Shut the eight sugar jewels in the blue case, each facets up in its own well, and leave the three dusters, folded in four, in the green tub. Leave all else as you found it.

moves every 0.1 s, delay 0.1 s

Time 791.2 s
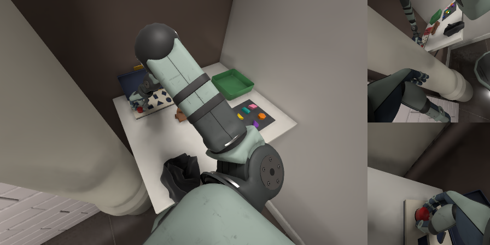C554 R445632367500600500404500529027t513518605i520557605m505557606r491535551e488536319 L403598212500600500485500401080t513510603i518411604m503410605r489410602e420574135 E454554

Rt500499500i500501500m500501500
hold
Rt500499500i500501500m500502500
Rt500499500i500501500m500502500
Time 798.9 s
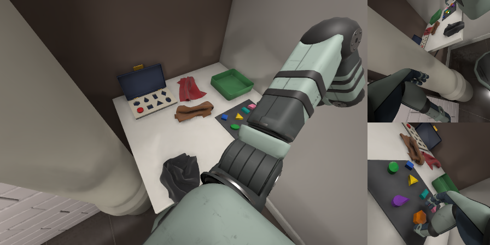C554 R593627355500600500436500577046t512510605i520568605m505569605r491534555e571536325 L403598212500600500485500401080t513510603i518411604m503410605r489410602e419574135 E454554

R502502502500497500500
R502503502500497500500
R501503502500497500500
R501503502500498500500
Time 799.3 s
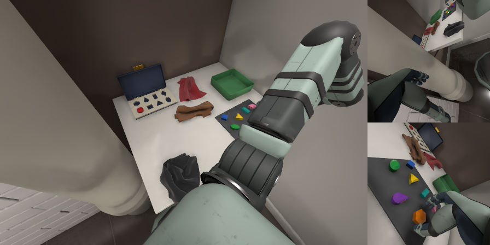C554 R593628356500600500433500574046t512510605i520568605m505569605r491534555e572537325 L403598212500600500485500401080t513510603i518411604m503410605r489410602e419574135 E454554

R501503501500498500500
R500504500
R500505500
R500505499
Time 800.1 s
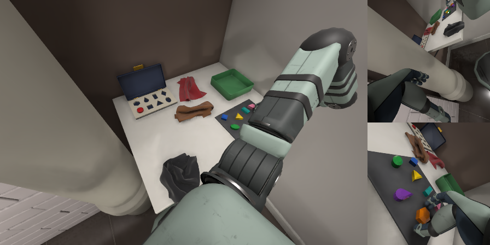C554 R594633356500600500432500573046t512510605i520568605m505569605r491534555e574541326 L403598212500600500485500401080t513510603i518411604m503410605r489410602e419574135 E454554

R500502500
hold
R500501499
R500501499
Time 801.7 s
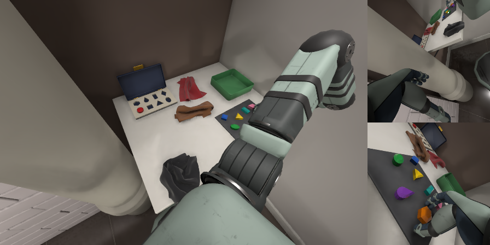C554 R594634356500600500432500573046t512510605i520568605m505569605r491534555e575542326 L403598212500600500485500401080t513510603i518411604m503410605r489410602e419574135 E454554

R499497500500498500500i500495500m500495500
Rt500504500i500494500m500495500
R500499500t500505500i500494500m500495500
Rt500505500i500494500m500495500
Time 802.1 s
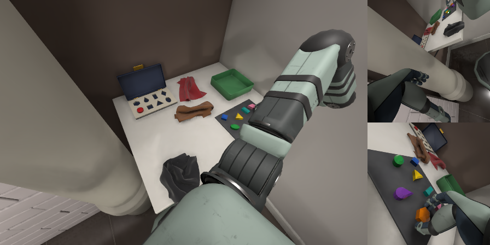C554 R594633357500600500429500571034t513515605i520561606m505562605r491534555e575542326 L403598212500600500485500401080t513510603i518411604m503410605r489410602e419574135 E454554

Rt500505500i500494500m500495500
Rt500501500i499499500m500495500
Rt500505499i499497499m500499499
Rt501507498m500499499r500500498
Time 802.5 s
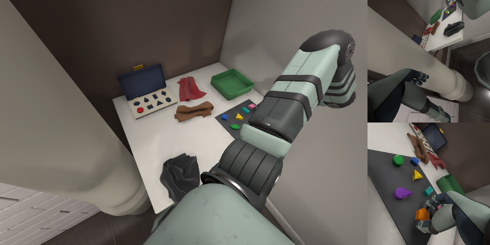C554 R594633357500600500429500571028t512517605i520557606m505557606r491534555e575542326 L403598212500600500485500401080t513510603i518411604m503410605r489410602e419574135 E454554

hold
Rr500500498
Rt500505499r500501498
hold
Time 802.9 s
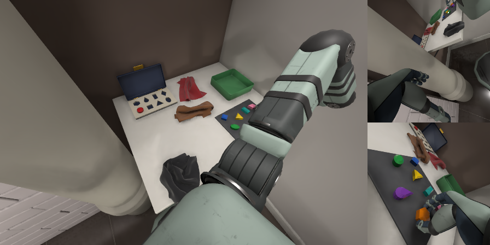C554 R594633357500600500429500571027t513518604i520557606m505558605r491534553e575542326 L403598212500600500485500401080t513510603i518411604m503410605r489410602e419574135 E454554

hold
hold
R500496499
R500492499
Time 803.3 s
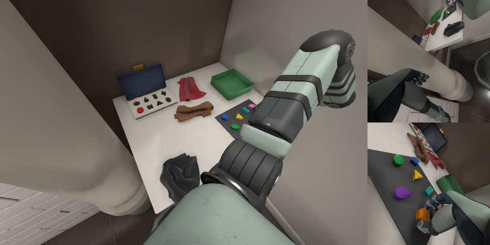C554 R594633357500600500429500571027t512518604i520557606m505558605r491535552e575542326 L403598212500600500485500401080t513510603i518411604m503410605r489410602e419574135 E454554

R498488500
R495485500
R490481500
R484478501500499500500
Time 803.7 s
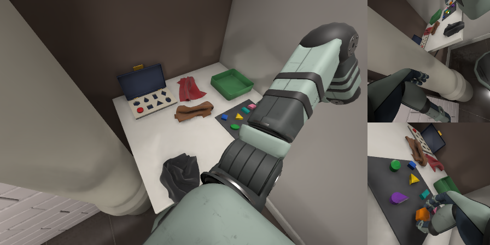C554 R592627357500600500430500571027t512518604i520557606m505558605r491535552e572538326 L403598212500600500485500401080t513510603i518411604m503410605r489410602e419574135 E454554

R478478502
R473479504501499501500
R467481504501498501500
R463483504500498500500
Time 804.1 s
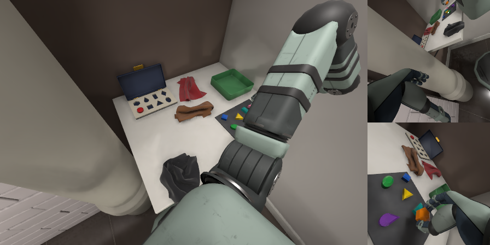C554 R582618359500600501428499570027t512518604i520557606m505558605r491535552e564530325 L403598212500600500485500401080t513510603i518411604m503410605r489410602e419574135 E454554

R460486505499498500500
R459489505500498500500
R458492505500498500500
R457495505
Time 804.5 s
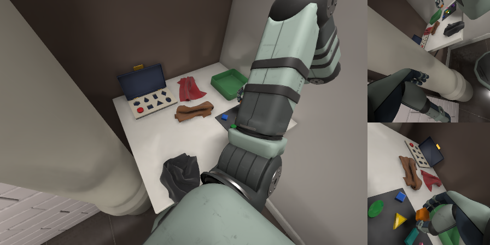C554 R564613361500600501426500568027t512518604i520557606m505558605r491535552e549523325 L403598212500600500485500401080t513510603i518411604m503410605r489410602e419574135 E454554

R456497506500498501500
R455499506500498501500
R455499505500498500500
R456499505500498500500
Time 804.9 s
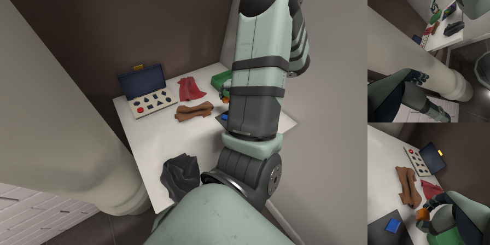C554 R544612364500600500425500566027t512518604i520557606m505558605r491535552e534519324 L403598212500600500485500401080t513510603i518411604m503410605r489410602e419574135 E454554

R456500505500498500500
R456499506
R455499506500498501500e465503493
R455499506500498501500e466504492
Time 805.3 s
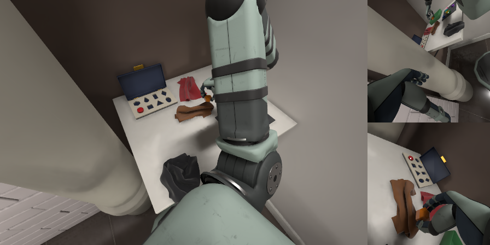C554 R524612367500600500423500564027t512518604i520557606m505558605r491535552e519518321 L403598212500600500485500401080t513510603i518411604m503410605r489410602e419574135 E454554

R455500506500498500500
R456500505501498500500
R456499505501498500500
R456499506500498500500
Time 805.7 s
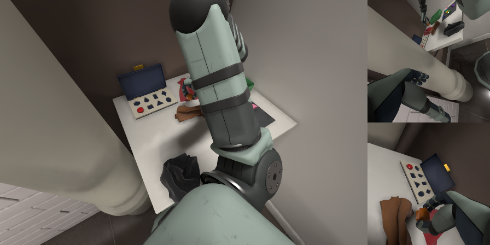C554 R504612369500600500421500561027t512518604i520557606m505558605r491535552e505520317 L403598212500600500485500401080t513510603i518411604m503410605r489410602e420574135 E454554

R456500506500498501500
R456500507500498501500
R456499507500498500500
R456499506500498500500
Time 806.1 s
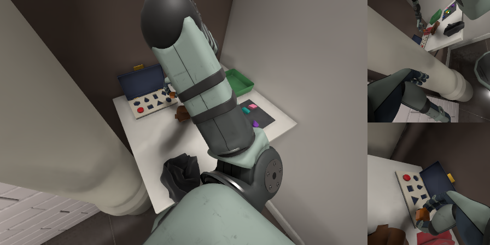C554 R484612372500600500419500559027t512518604i520557606m505558605r491535552e495523312 L403598212500600500485500401080t513510603i518411604m503410605r489410602e420574135 E454554

R457501505e480512493
R458503506501498501500e481514495
R459504506
R462506506500499500500
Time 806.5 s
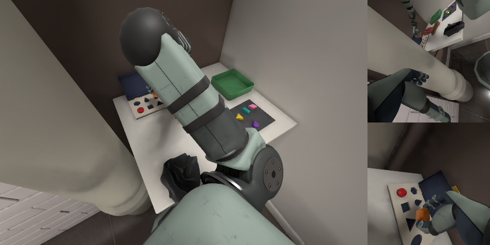C554 R464613375500600500417500556027t512518604i520557606m505558605r491535552e487528309 L403598212500600500485500401080t513510603i518411604m503410605r489410602e420574135 E454554

R463508505500498500500
R465511505
R469512505500499501500
R473513504500499501500
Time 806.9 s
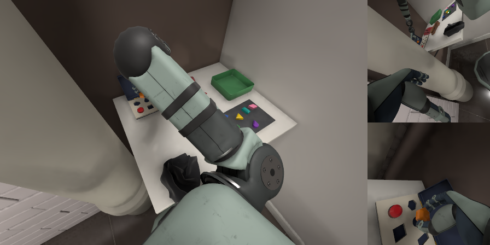C554 R447617377500600500416500555027t512518604i520557606m505558605r491535552e482534310 L403598212500600500485500401080t513510603i518411604m503410605r489410602e420574135 E454554

R479515503
R485516502501499500500
R492514502
R497512501
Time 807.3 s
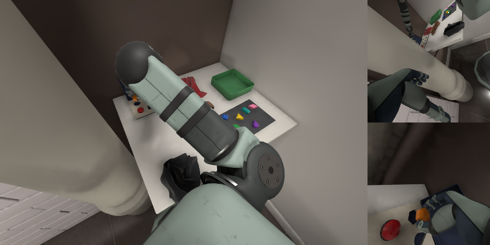C554 R438624379500600500415500553027t512518604i520557606m505558605r491535552e479541312 L403598211500600500485500401080t513510603i518411604m503410605r489410602e420574135 E454554

R500510500
R501507500
hold
hold
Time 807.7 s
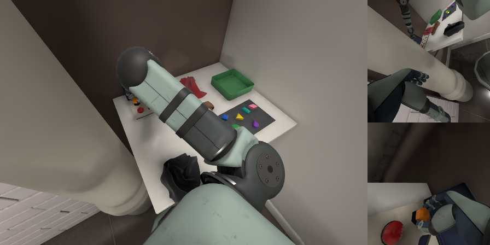C554 R438628379500600501415500553027t512518604i520557606m505558605r491535552e478544313 L403598211500600500485500401080t513510603i518411604m503410605r489410602e420574135 E454554

hold
hold
hold
R502499500
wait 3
R502501500500499500500
R502503500
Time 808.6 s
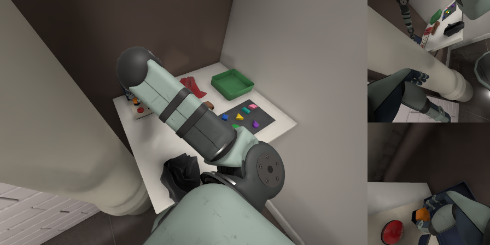C554 R438628379500600501415500553027t512518604i520557606m505558605r491535552e478544313 L403598212500600500485500401080t513510603i518411604m503410605r489410602e420574135 E454554

R501504501500499500500
R501504501500498500500
R501504500
R501504500500499501500
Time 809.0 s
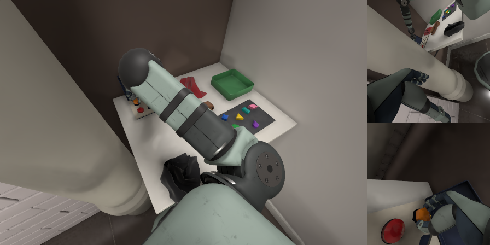C554 R438630379500600501414500551027t512518604i520557606m505558605r491535552e478545314 L403598212500600500485500401080t513510603i518411604m503410605r489410602e420574135 E454554

hold
hold
hold
R501500499500499500500
R500500499
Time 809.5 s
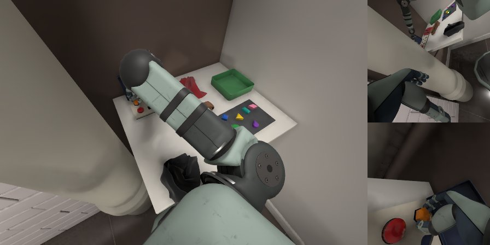C554 R438630379500600501414499551027t512518604i520557606m505558605r491535552e478546315 L403598211500600500485500401080t513510603i518411604m503410605r489410602e420574135 E454554

R500501500500499500500
hold
hold
R502500500
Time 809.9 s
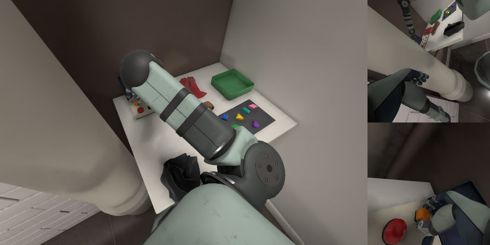C554 R437631379500600501413499550027t512518604i520557606m505558605r491535552e478546315 L403598211500600500485500401080t513510603i518411604m503410605r489410602e420574135 E454554

R502501500
hold
R501500500
R501500500
R501501499
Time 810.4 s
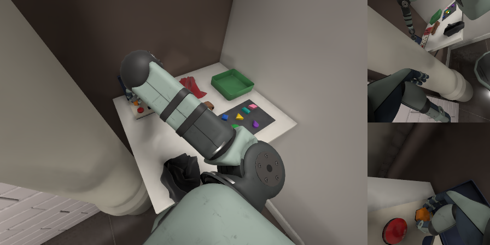C554 R437631379500600501413499550027t512518604i520557606m505558605r491535552e478547315 L403598211500600500485500401080t513510603i518411604m503410605r489410602e420574135 E454554

hold
R501501500
hold
R502499500
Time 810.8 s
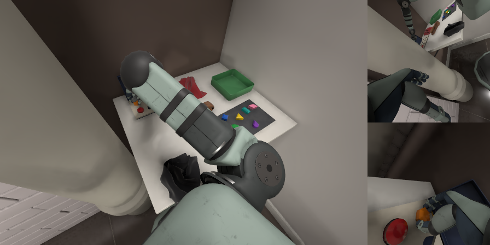C554 R437632379500600501413499550027t512518604i520557606m505558605r491535552e478547316 L403598212500600500485500401080t513510603i518411604m503410605r489410602e420574135 E454554

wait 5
Rt501504499r500500499
Rt500502500i500499500m500499500
Rt500499500i500501500m500501500r500500501
Rr500500501
Rt500499500i500501500m500501500
Rt500499500i500501500m500501500
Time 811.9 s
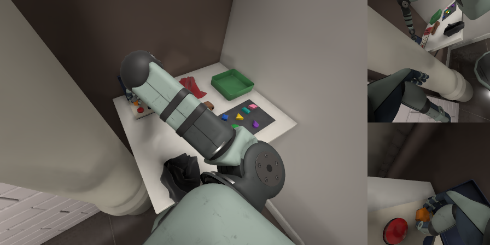C554 R437632379500600501413499550030t512516604i520558606m505559605r491535552e478547315 L403598211500600500485500401080t513510603i518411604m503410605r489410602e420574135 E454554

Rt500497500i500503500m500503500
Rt500496500i500506500m500506500r500500501
Rt500497500m500505500r500499502
Rt501500500r500499503
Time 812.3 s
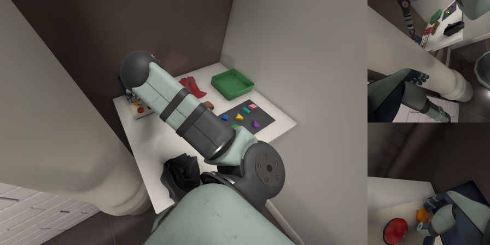C554 R437632379500600501413499550037t512513604i520563606m506563606r491535552e478547315 L403598211500600500485500401080t513510603i518411604m503410605r489410602e420574135 E454554

hold
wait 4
R501497500
R501494500
R501490500
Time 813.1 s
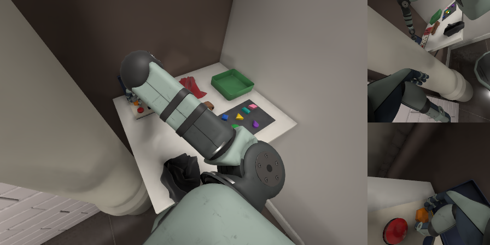C554 R437632379500600501413499550038t513514604i520565606m506565606r491534555e478547315 L403598211500600500485500401080t513510603i518411604m503410605r489410602e420574135 E454554

R502487500
R502486500
R501487500
R501489500
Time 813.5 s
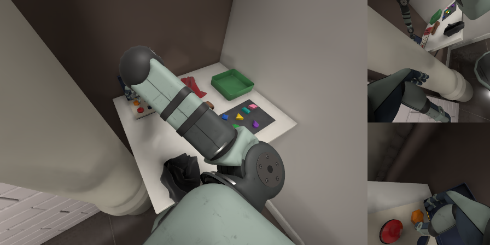C554 R438627379500600501413499550038t513514604i520565606m506565606r491534555e479544314 L403598211500600500485500401080t513510603i518411604m503410605r489410602e420574135 E454554

R501492499
R501495499
R501498500
hold
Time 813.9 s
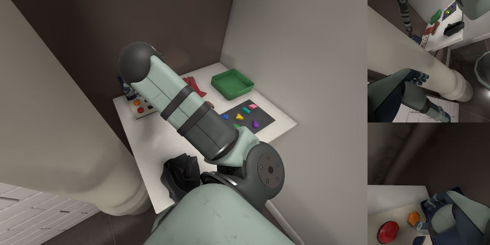C554 R437623379500600501413499550038t513514604i520565606m506565606r491534555e480542314 L403598212500600500485500401080t513510603i518411604m503410605r489410602e420574135 E454554

hold
R507497499t500499500i500501500
R513493497500502500500t500496500i500504500m500504500
R520490495499504500500t500493500i500507500m500507500
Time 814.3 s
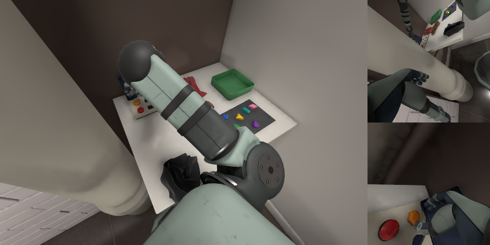C554 R439622379500600501413499550039t513513604i520565606m506565606r491534555e480541313 L403598211500600500485500401080t513510603i518411604m503410605r489410602e420574135 E454554

R526487494499505500500
R533485493500506500500
R538484491500507500500
R541486491500508500500
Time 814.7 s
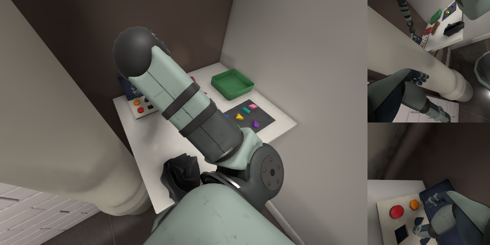C554 R451617376500600500418499557052t513507604i520572606m506572606r491534555e482534309 L403598211500600500485500401080t513510603i518411604m503410605r489410602e420574135 E454554

R542489491499508499500
R542492491499508499500e506488492
R543495490500508500500e506490494
R543498490500508500500
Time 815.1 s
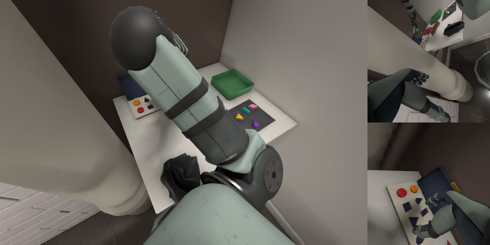C554 R469612372500600500426500567052t513507604i520572606m506572606r491534555e485527304 L403598212500600500485500401080t513510603i518411604m503410605r489410602e420574135 E454554

R544500490499508500500
R544500490500508500500
R545500490500508499500
R545500490500509499500
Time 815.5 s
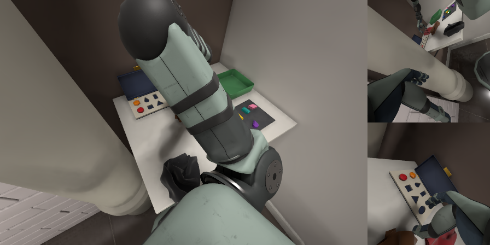C554 R488612367500600500435500576052t513507604i520572606m506572606r491534555e490522304 L403598212500600500485500401080t513510603i518411604m503410605r489410602e420574135 E454554

R543501490500509500500
R544500491500508500500e518493509
R545500491499508500500
R544501490499508500500
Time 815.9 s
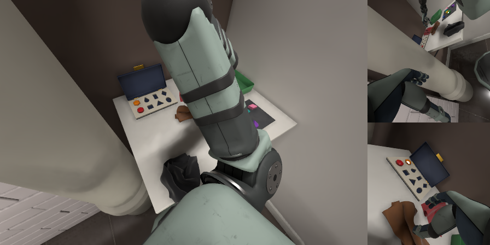C554 R507613363500600500445500583052t513507604i520572606m506572606r491534555e497518307 L403598212500600500485500401080t513510603i518411604m503410605r489410602e420574135 E454554

R543501490500509500500
R544500490500509500500
R544500490500508499500
R544500490500508499500
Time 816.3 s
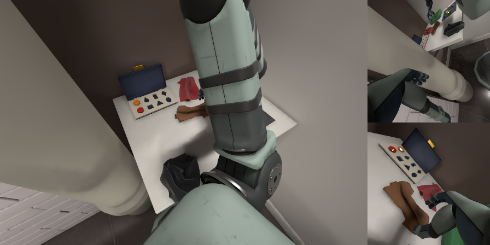C554 R526613359500600500456500590052t513507604i520572606m506572606r491534555e509514311 L403598212500600500485500401080t513510603i518411604m503410605r489410602e420574135 E454554

R544500490500508500500
R543500490500508500500e530498506
R544501490500509500500e527500507
R543503490499509500500e523506512
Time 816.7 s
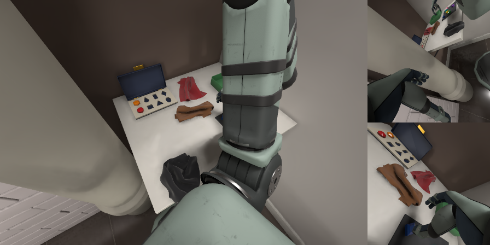C554 R545613354500600500468500595052t513507604i520572606m506572606r491534555e523512313 L403598212500600500485500401080t513510603i518411604m503410605r489410602e419574135 E454554

R541505491500508500500e524508513
R541508491500508500500e526512517
R541512490500508500500e528515519
R540516490500508499500e532517517
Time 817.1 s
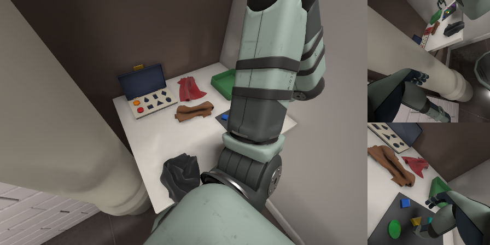C554 R563616350500600500480500598052t513507604i520572606m506572606r491534555e535515319 L403598212500600500485500401080t513510603i518411604m503410605r489410602e419574135 E454554

R538519491500507500500e532522519
R533517493500506500500e528522515
R527515494500505500500e525517508
R519511495501504500500
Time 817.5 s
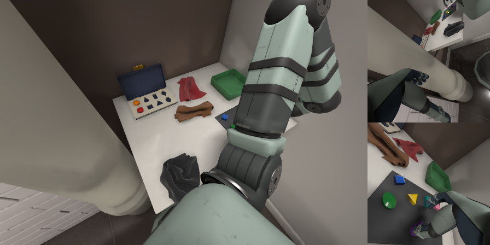C554 R578624346500600499490501600052t513507604i520572606m506572606r491534555e548524327 L403598212500600500485500401080t513510603i518411604m503410605r489410602e419574135 E454554

R514508496500503499500
R507504498
R502501499
hold
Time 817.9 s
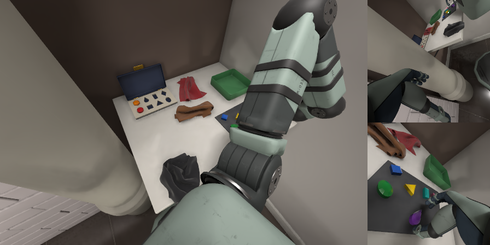C554 R583627345500600499493501600052t513507604i520572606m506572606r491534555e554527328 L403598212500600500485500401080t513510603i518411604m503410605r489410602e419574135 E454554

hold
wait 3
R499500499
hold
hold
